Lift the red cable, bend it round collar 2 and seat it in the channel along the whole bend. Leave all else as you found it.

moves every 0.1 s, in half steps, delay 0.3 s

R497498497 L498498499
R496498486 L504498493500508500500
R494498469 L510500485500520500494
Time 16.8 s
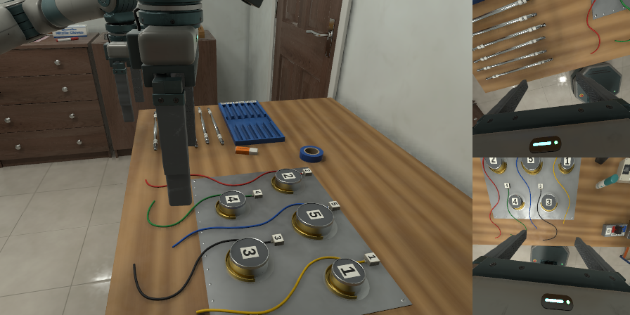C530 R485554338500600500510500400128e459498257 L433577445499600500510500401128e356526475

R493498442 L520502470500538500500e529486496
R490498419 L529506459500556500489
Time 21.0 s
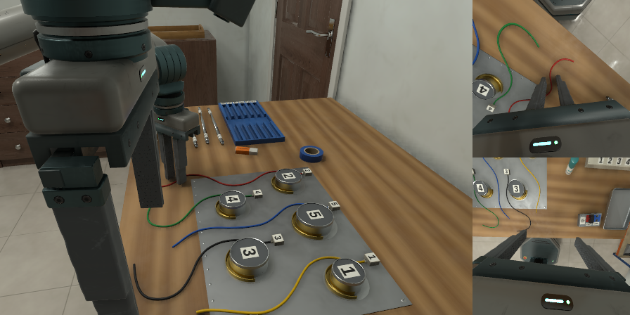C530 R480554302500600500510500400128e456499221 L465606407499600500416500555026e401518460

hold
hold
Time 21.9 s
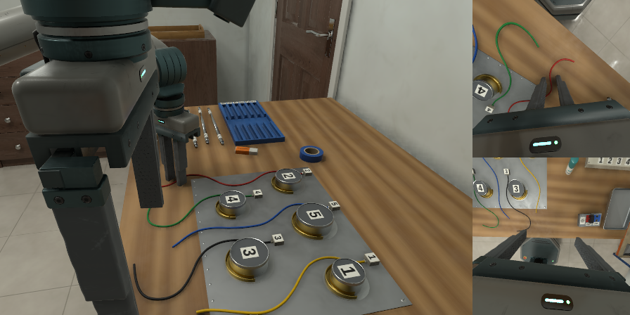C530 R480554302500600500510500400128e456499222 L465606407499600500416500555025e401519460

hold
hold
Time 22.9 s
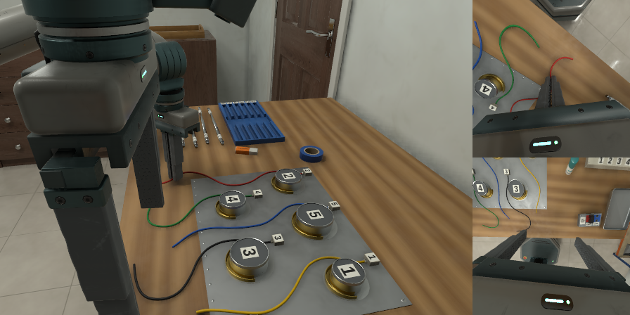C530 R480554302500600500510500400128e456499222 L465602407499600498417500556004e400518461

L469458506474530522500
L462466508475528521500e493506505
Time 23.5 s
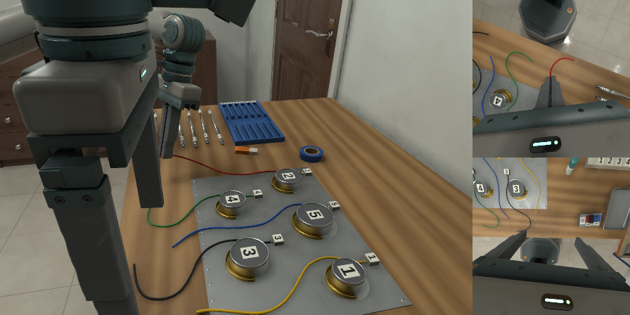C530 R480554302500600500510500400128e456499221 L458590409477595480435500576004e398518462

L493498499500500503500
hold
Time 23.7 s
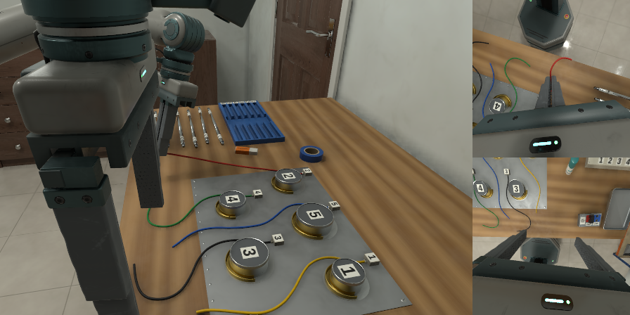C530 R480554302500600500510500400128e456499221 L456589410475594478437501578004e396518463

L494498498500500503500
L495498493
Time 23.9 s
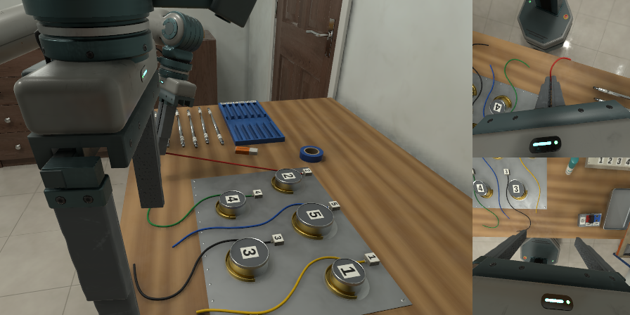C530 R481554302500600500510500400128e455499221 L455589410475594478437502578004e396519463

L498498475500498503500
L504498449500496503500
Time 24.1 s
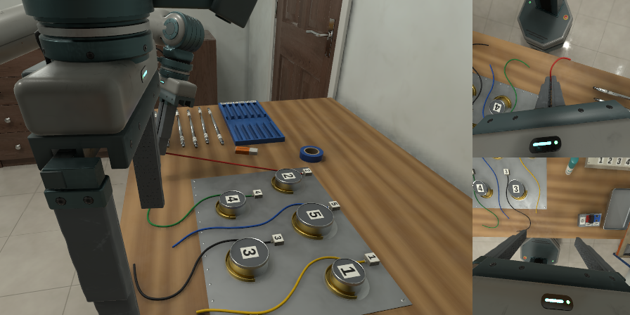C530 R481554302500600500510500400128e455499221 L455589410475594478437501578004e396519463

L512496417502494501500e551486470
L521494390502490501500e568478455
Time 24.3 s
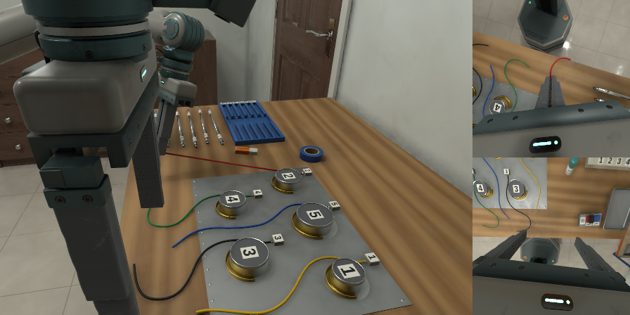C530 R480554302500600500510500400128e455499221 L455589409475594478437501578004e396519463

L534488375500486500500e577474445
L546482369500482500500e582474436
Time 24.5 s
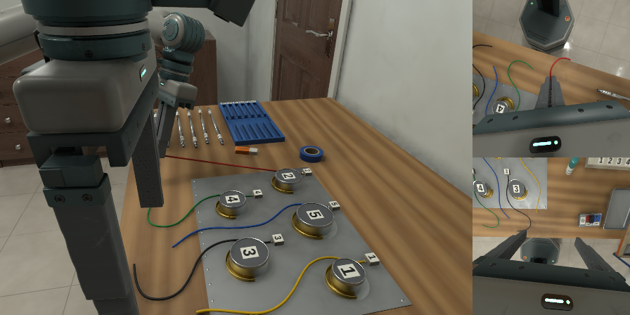C530 R480554302500600500510500400128e455499221 L456589405474594478436501577004e398518462

L562474372498478499500e587476427
L574470380498476499500e585472420
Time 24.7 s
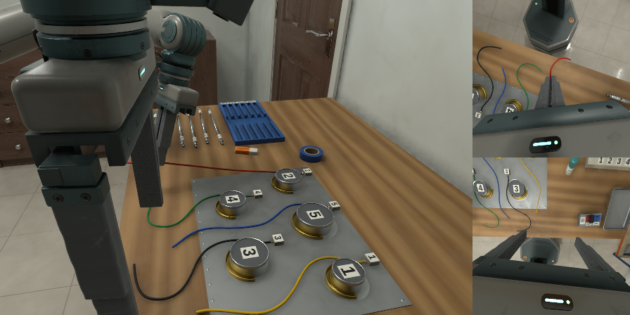C530 R480554302500600500510500400128e456499221 L458588395475594478434500575004e403516459

L588466388498472499500
L597466399498468499500
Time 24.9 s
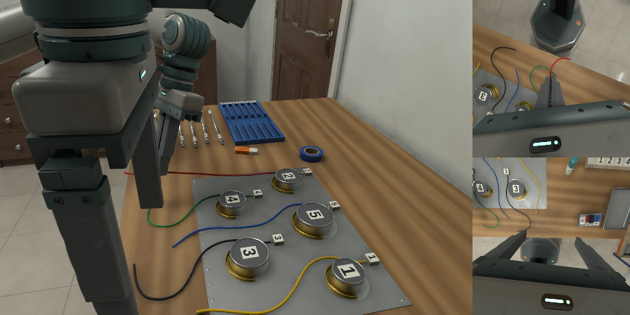C530 R480554302500600500510500400128e456499221 L464586381476594476429500570004e414512450

L608464411498464499500e573486412
L616466423498460499500e567486410
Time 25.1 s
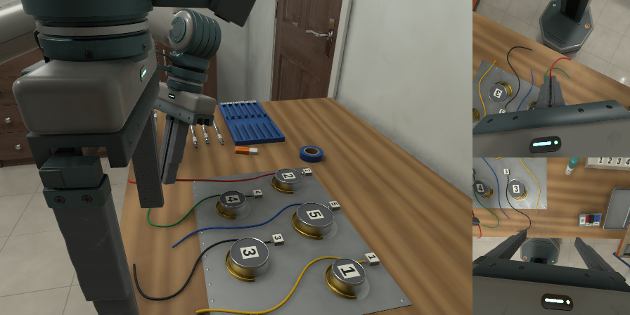C530 R480554302500600500510500400128e456499222 L472584371478594474423500564004e421510442

L626466439500456497500e563488409
L633470452501450498500e557496410
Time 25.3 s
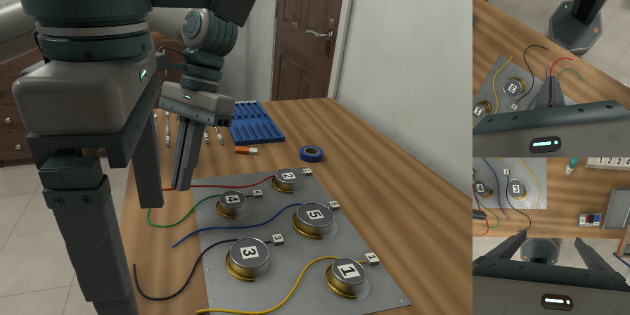C530 R480554302500600500510500400128e456499222 L479581364480594472419500558004e425509438

L640476466501442498500e553504411
L641486477501436498500e549512413
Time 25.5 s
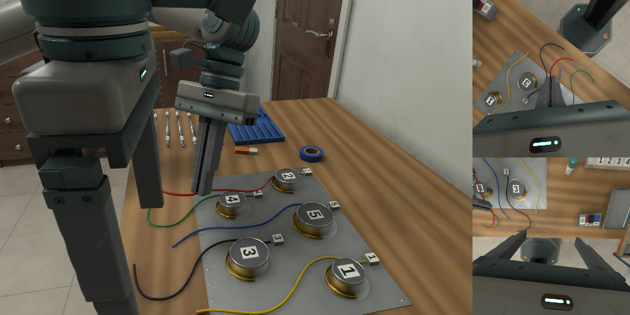C530 R480554302500600500510500400128e456499222 L492578356484594469411500545004e433507426

L638494490500434497500e546516416
L632498503501432496500
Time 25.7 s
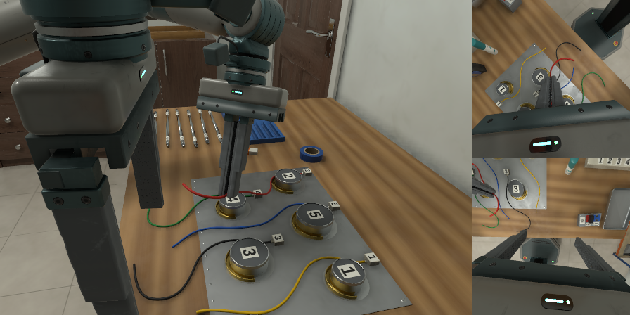C530 R480554302500600500510500400128e456499221 L501576353488594468406499534004e436507422

L627500517501430496500
L619500529502430494500
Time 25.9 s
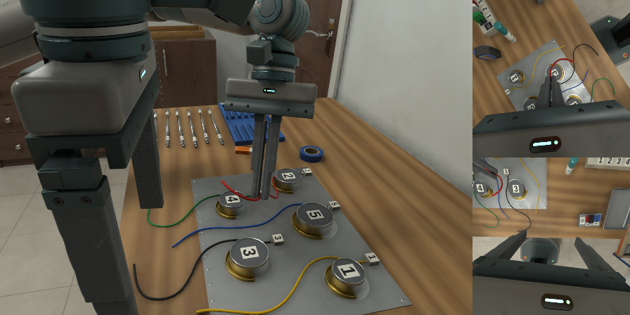C530 R480554302500600500510500400128e455499221 L514575351494594466401499514004e440507414

L610500540501430490500
L602504546500430487500e516518462
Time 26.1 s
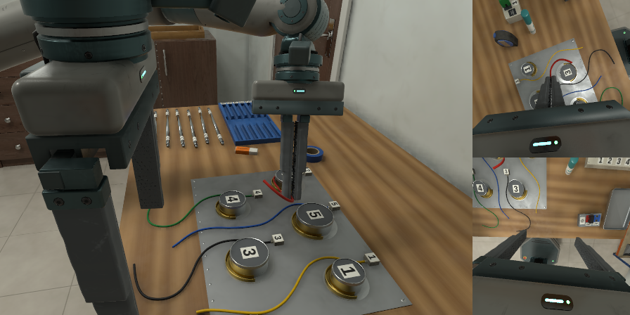C530 R480554302500600500510500400128e455499221 L529575351504594466401500488004e446510404

L597514549498432483500e509516476
L592526548497432479500e510520488
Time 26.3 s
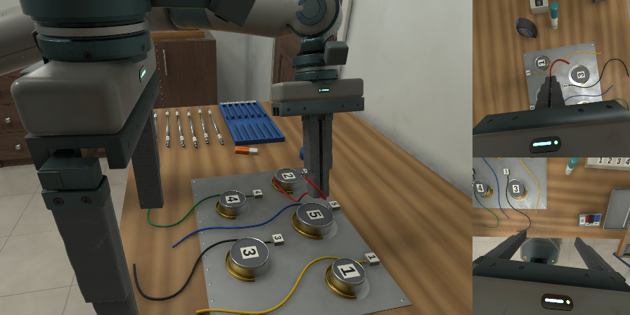C530 R480554302500600500510500400128e455499221 L537575353510594467404501473004e447511401

L593540551496434476500e509530492
L590548557495434475500
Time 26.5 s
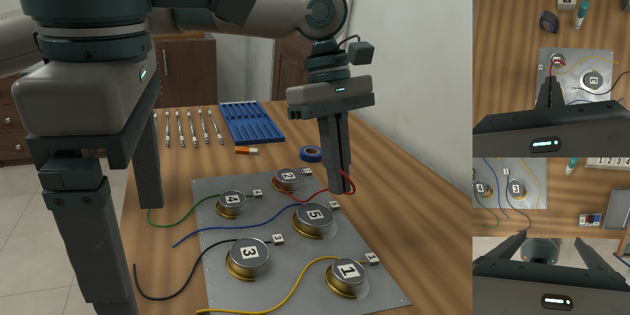C530 R480554302500600500510500400128e455499221 L548576358523593471414505448004e449513397

L587554567492436475500
L579556576490436474500
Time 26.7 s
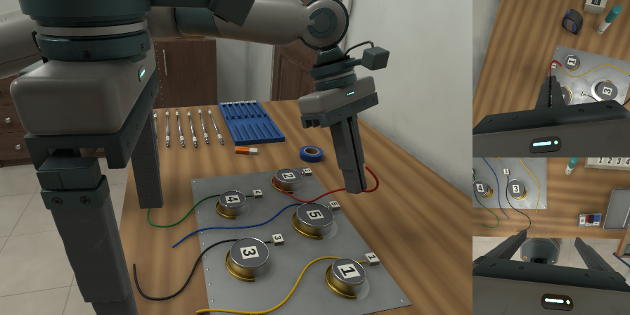C530 R480554302500600500510500400128e455499221 L554578361531591475424508436004e449513397

L569556589490436471500e506558518
L559556598489436470500e501558527
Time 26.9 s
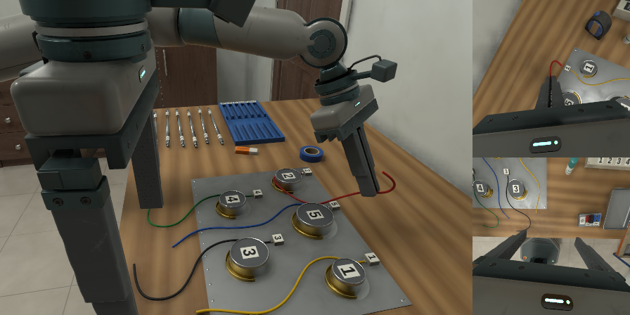C530 R480554302500600500510500400128e455499221 L565584367545588482443512419004e450518396

L546556611486436473500e502562525
L535554620485436477500e500568518
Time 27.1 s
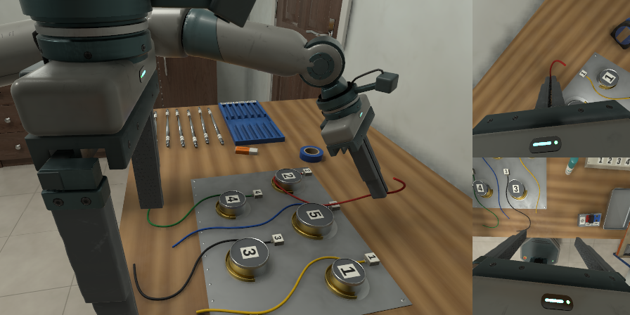C530 R480554302500600500510500400128e455499221 L570588372552584487456513411004e451520396

L516548628480436483500e501560521
L501538631478438489500e496554523
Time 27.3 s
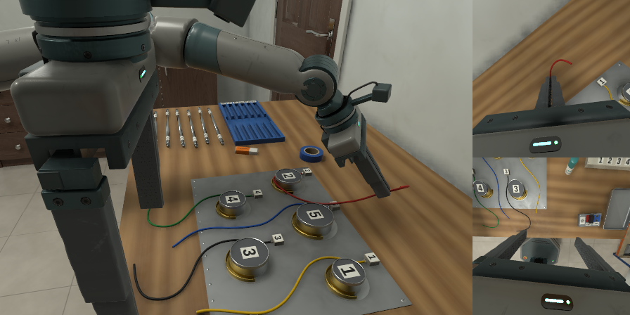C530 R480554302500600500510500400128e455499221 L577594384563578497480512403004e451526400

L484526622474442494500
L474516606474448500500
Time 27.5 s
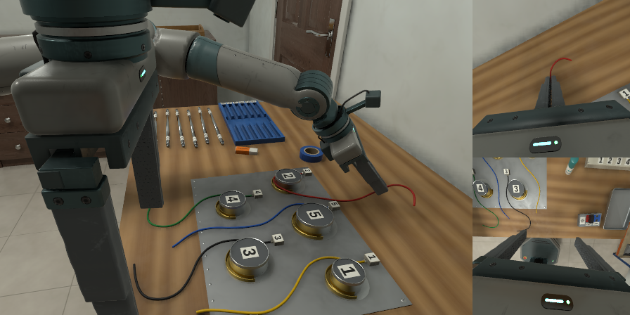C530 R480554302500600500510500400128e455499221 L579598392566575503495508400004e451529401

L470510579477458502500
L475504555482470503500
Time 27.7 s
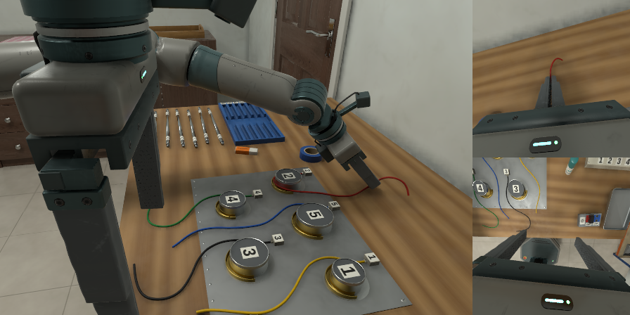C530 R480554302500600500510500400128e455499221 L579602406567574511519498402004e450534406

L483500527
L491500511496494502500
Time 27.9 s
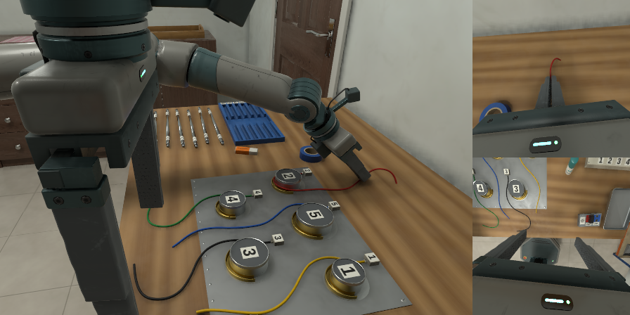C530 R480554302500600500510500400128e455499221 L577603413565575514530492405004e449535407

hold
L496498499
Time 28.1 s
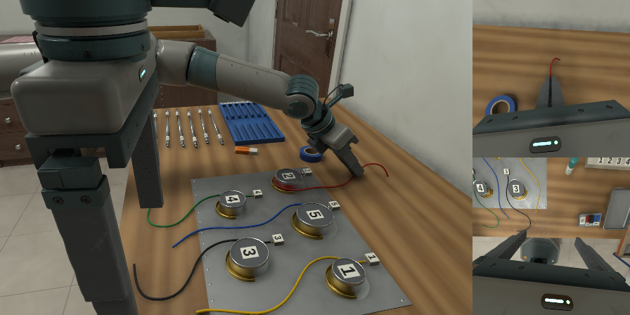C530 R480554302500600500510500400128e455499221 L575604417563576516538487408004e448535409

hold
hold
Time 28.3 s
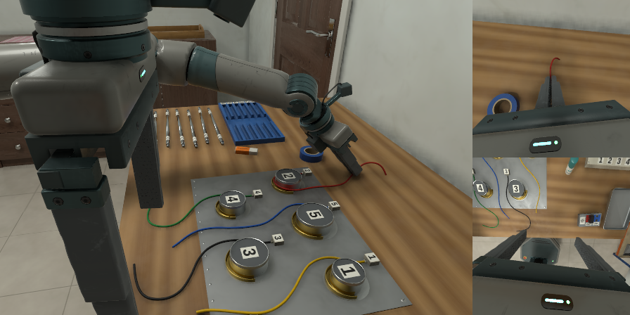C530 R480554302500600500510500400128e455499221 L575604418563576516539486409004e448536409

L499498502
L503498503
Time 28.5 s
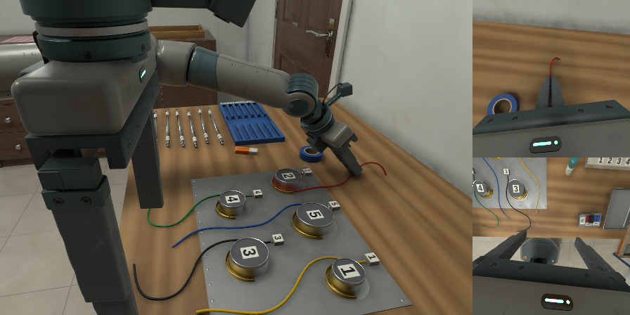C530 R480554302500600500510500400128e456499221 L575604418563576516539486409004e448536409

L506498502
L506498502
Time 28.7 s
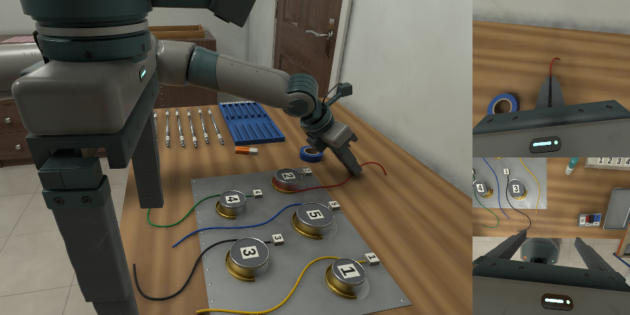C530 R480554302500600500510500400128e456499221 L575604418563576516539486409004e448536410

L503498503
L494498498
